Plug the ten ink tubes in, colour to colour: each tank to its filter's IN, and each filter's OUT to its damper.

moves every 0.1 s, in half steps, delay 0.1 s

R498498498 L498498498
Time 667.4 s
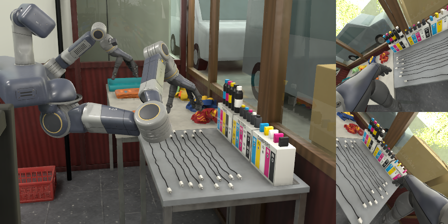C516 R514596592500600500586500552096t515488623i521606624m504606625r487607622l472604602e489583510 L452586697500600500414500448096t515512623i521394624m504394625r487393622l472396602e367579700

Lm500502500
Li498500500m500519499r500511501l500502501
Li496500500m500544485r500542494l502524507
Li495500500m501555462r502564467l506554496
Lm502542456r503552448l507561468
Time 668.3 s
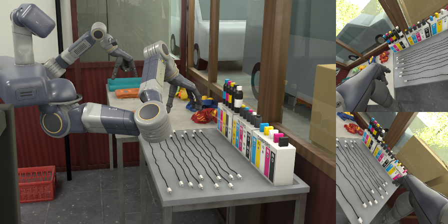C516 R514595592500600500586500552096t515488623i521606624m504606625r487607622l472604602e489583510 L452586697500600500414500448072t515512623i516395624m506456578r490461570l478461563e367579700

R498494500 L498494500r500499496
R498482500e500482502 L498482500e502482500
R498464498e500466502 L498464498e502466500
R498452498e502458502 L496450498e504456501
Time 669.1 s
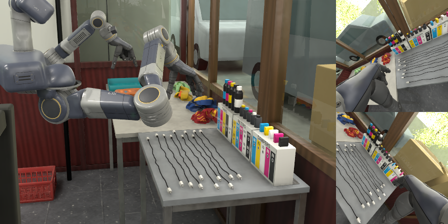C516 R514582592500600500586500552096t515488623i521606624m504606625r487607622l472604602e490571510 L452573697500600500414500448072t515512623i515394624m506456575r490460567l479461559e368568700

R498466498e500466500 L498466500e500466500
R498480498e500476498 L498480498e498476502
hold
hold
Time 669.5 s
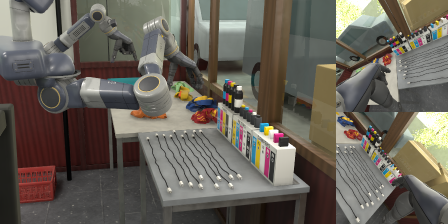C516 R514576592500600500586500552096t515488623i521606624m504606625r487607622l472604602e490564510 L452567697500600500414500448072t515512623i515394624m506456575r490460567l479461559e367560700

hold
hold
hold
Le514510500
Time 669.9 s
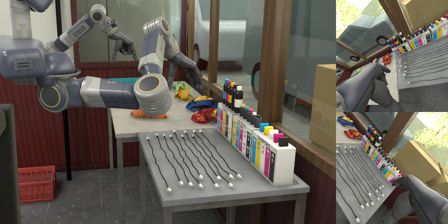C516 R514576592500600500586500552096t515488623i521606624m504606625r487607622l472604602e490564510 L452567697500600500414500448072t515512623i515394624m506456575r490460567l479461559e367560701

Le524528501
Le532532500
hold
hold
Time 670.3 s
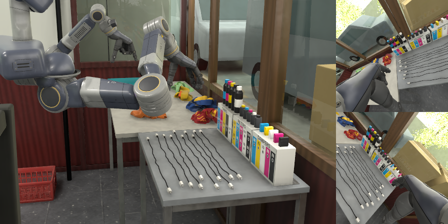C516 R514576592500600500586500552096t515488623i521606624m504606625r487607622l472604602e490564510 L452567697500600500414500448072t515512623i515394624m506456575r490460567l479461559e371565701

hold
hold
B501500497
B503501489
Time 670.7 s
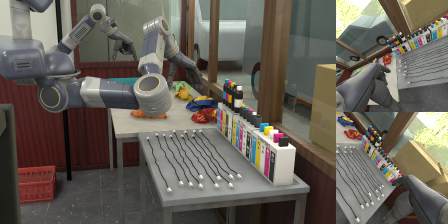C516 R514576592500600500586500552096t515488623i521606624m504606625r487607622l472604602e490564510 L452567697500600500414500448072t515512623i515394624m506456575r490460567l479461559e371565701

B505503479
B508505468
B511506458
B514507449
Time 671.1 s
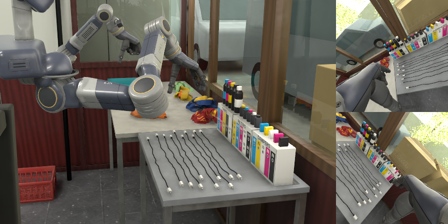C516 R516576584500600500589500545096t515488623i521606624m504606625r487607622l472604602e487564505 L463567693500600500411500455072t515512623i515394624m506456575r490460567l479461559e380565703

B516507442
B518508435
B519509429
B520509425
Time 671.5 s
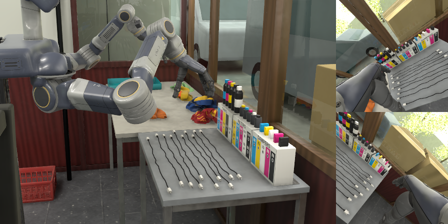C516 R521576565500600500596500528096t515488623i521606624m504606625r487607622l472604602e478564493 L489567682500600500404500472072t515512623i515394624m506456575r490460567l479461559e408565706

B520509423
B521510422
B521510421
B521509423
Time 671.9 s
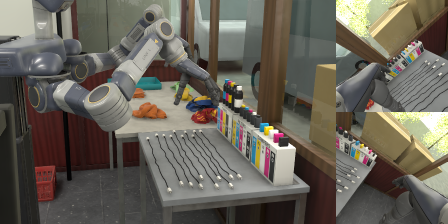C516 R522576538500600500600500504096t515488623i521606624m504606625r487607622l472604602e463564479 L518567660500600500400500496072t515512623i515394624m506456575r490460567l479461559e444565702

B520509427
B518509432
B516508437
B514507445
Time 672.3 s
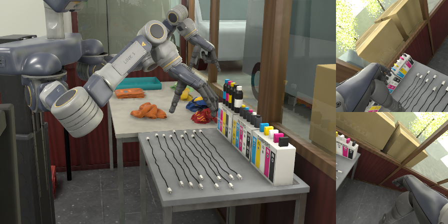C516 R517576514500600500598500482096t515488623i521606624m504606625r487607622l472604602e446564469 L540567634499600500402499518072t515512623i515394624m506456575r490460567l479461559e478565691

B512506453
B510505462
B508504472
B505502483
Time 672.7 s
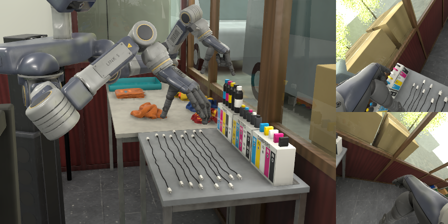C516 R511576500500600500595500469096t515488623i521606624m504606625r487607622l472604602e434564465 L549567616500600500405500531072t515512623i515394624m506456575r490460567l479461559e498565680

hold
hold
hold
hold
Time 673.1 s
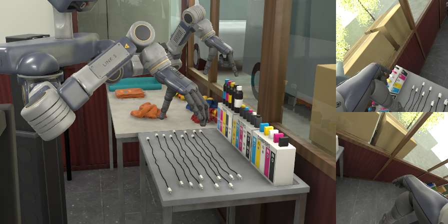C516 R510576498500600500595500467096t515488623i521606624m504606625r487607622l472604602e431564464 L551567613500600500405500532072t515512623i515394624m506456575r490460567l479461559e502565677

hold
hold
hold
hold
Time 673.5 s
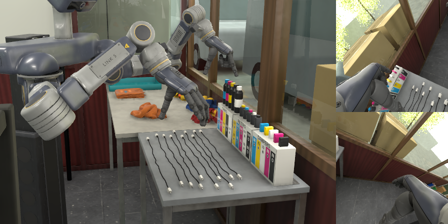C516 R510576498500600500595500467096t515488623i521606624m504606625r487607622l472604602e432564464 L551567613500600500405500532072t515512623i515394624m506456575r490460567l479461559e502565677

hold
L501514504494492499500t500492501i500508501
L507534505488486500500t500488501i500511501
L515562508486484502500t500488501i500512501
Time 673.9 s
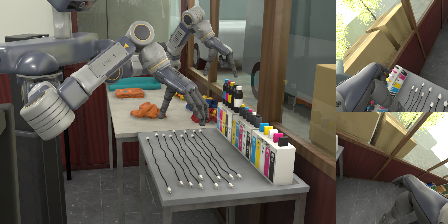C516 R510576498500600500595500467096t515488623i521606624m504606625r487607622l472604602e431564464 L551569613500600497404501529065t515508624i515400625m506456575r490460567l479461559e502566677

L521586511488484500500t500489498i500513492
L523598513488484500500t500489491i500514486e476578515
L521600513488486500500t500487483i500512483e472570513
L521598511490488501500t501490485i501510490
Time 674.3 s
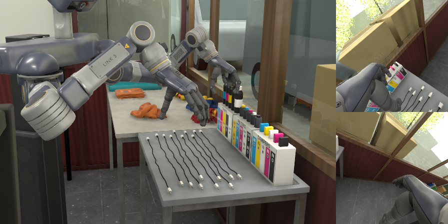C516 R510576498500600500595500467096t515488623i521606624m504606625r487607622l472604602e432564464 L556588615499599487401502517039t516492620i516419615m506456575r490460567l479461559e498581681

L521598511492490499500t501489490i502510496
L521598511492490499500t501489496i501510499
L521598509492488501500t501490499i501511500e468562498
L521598509492488501500t501491500i501505500e466556496
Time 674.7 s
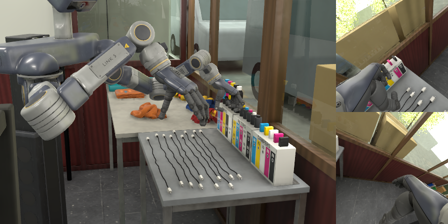C516 R510576498500600500595500467096t515488623i521606624m504606625r487607622l472604602e432564464 L561610617500598481400502509019t517478607i517431608m506456575r490460567l479461559e491597682

L521598511492490499500i501505500e465556489
L519600511492490499500t500496500e466556485
L517600510492490499500t499503499i500504499m500500499r500500499e468552484
L517598508492488501500t500494496i502511495m500500497r500500497l500499498
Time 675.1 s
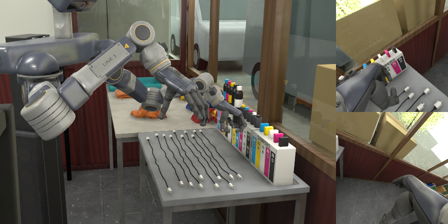C516 R510576498500600500595500467096t515488623i521606624m504606625r487607622l472604602e431564464 L566632619502597474400502501009t517470607i518437608m506456575r490460567l479461559e483610680

L519598509492488501500t500498500i500501500m500501500r500500499l500499500
L517600508490488499500t501492497i501506497m500500499r500500499l500500499
L513596508490486499500t500501502i498494503m500500502r500500501l500500501e473536476
L507580507490486501500r500500501e480526481
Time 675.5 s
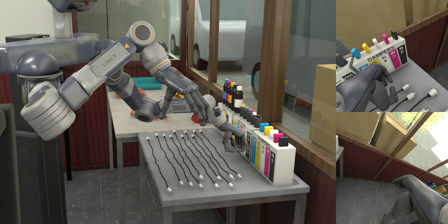C516 R510576498500600500595500467096t515488623i521606624m504606625r487607622l472604602e432564464 L571654620504595468400501492001t518466605i519443606m506457573r490460565l479461558e476620675

L503560504492488501500t500503502i499495502m500500501
L501536504494492499500
L500514502
hold
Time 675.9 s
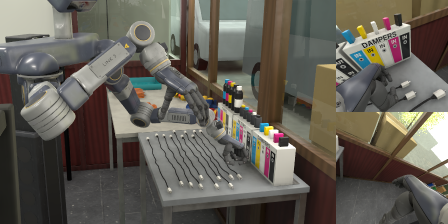C516 R510576498500600500595500467096t515488623i521606624m504606625r487607622l472604602e432564464 L572666621506593463401500484006t517468606i518438608m506456574r490460566l478461559e472625671

hold
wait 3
L496496499
hold
hold
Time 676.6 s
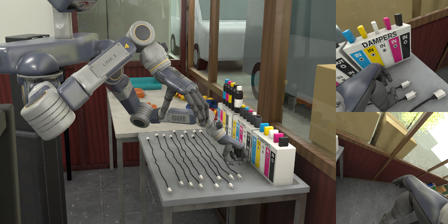C516 R510576498500600500595500467096t515488623i521606624m504606625r487607622l472604602e432564464 L572666621506593463401500484006t518469606i518438608m506457574r490460566l478461559e472625671

hold
L498516482500496500500
L498532466500494500500
L500534470500496500500
L500528488
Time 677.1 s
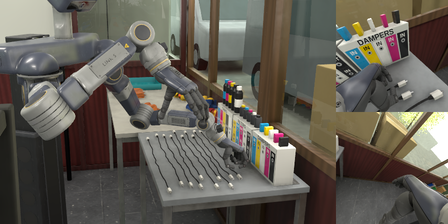C516 R510576499500600500595500467096t515488623i521606624m504606625r487607622l472604602e432564464 L572669617507593463402500482006t518469606i518438608m506457574r490460566l478461559e472627668

L498526498
L498522502
L498512500
hold
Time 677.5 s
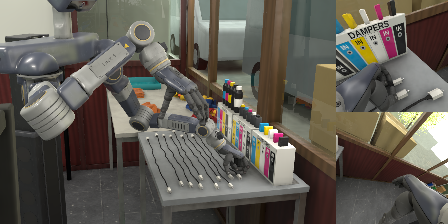C516 R510576498500600500595500467096t515488623i521606624m504606625r487607622l472604602e432564464 L572675615507593463402500481006t518468606i518438608m506457574r490460566l478461559e472628666

hold
hold
Lt500496500i500504500
L500502500t500495500i500505500
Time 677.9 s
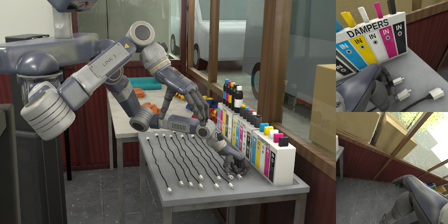C516 R510576498500600500595500467096t515488623i521606624m504606625r487607622l472604602e432564464 L572676615507593463402500481006t517468606i518438608m506457574r490460566l478461559e472628666

hold
Li501505500
Li501505500
Lt500498500i501505500
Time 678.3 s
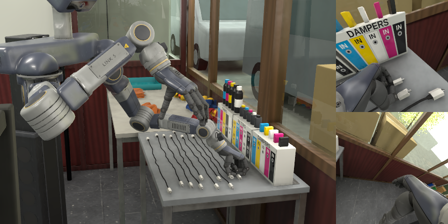C516 R510576498500600500595500467096t515488623i521606624m504606625r487607622l472604602e432564464 L572676615507593463402500481000t518465607i518443608m506457574r490460566l478461559e472628666

Lt501497498i501504498
Lt502486492i503513491m500500497r500500498l500500498
Lt503477484i504521483r500500497
Lt503475483i505522482m500500497l501500497
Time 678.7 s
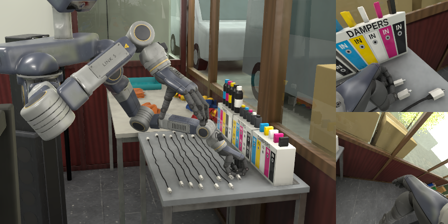C516 R510576498500600500595500467096t515488623i521606624m504606625r487607622l472604602e432564464 L572676615507593463402500481000t518464606i519447607m506457574r490460566l478461559e472628666

Li505521483m500500497r500500497
Lm500500497r500500497l501499498
Li505521483m500500497l501499498
Li505522483m500500497r500500497l500499498
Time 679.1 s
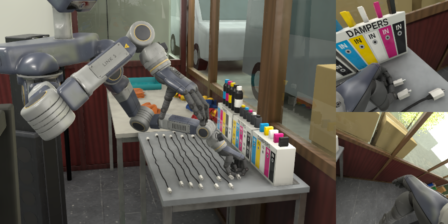C516 R510576498500600500595500467096t515488623i521606624m504606625r487607622l472604602e432564464 L572676615507593463402500481000t517462605i519448606m506456569r490460562l479460556e472628666

hold
Lt505476483m500500497r500499497l500500498
L498494500
L496478501t505475482m500500497r500499498l500499498e505492509
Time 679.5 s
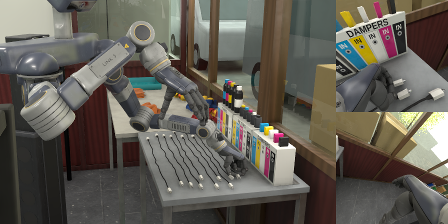C516 R510576498500600500595500467096t515488623i521606624m504606625r487607622l472604602e432564464 L572676615507593463402500481000t517462606i519448607m506456566r490459558l479459553e472628666

L495458505498494500500e503492510
L493440511494476503500e500500502
L487428521489460507500m500498499r500499499e497504496
L483424534485450510500e497504496
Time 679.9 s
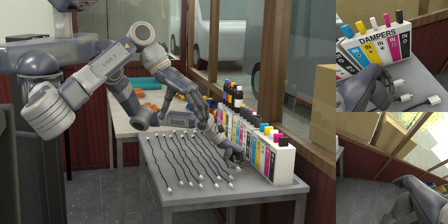C516 R510576498500600500595500467096t515488623i521606624m504606625r487607622l472604602e432564464 L571666617510592461405497470000t517462606i519448607m507456563r490459557l478458552e472628667

L482430548484444512500e498502498
L480444560484442512500r499499499l500500499e500502498
L481456568485442510500e498502500
L484470577483442510500e498502500
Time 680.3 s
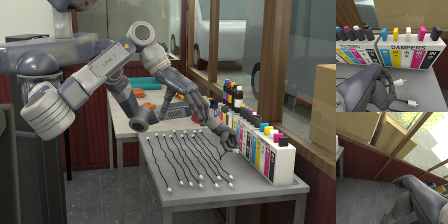C516 R510576498500600500595500467096t515488623i521606624m504606625r487607622l472604602e432564464 L568652628520588457426485435000t517462606i519448607m507455562r490458556l478458551e471629666

L485484581482442512500
L488498579484442512500
L492510578484442512500
L496520574484442512500e510494501
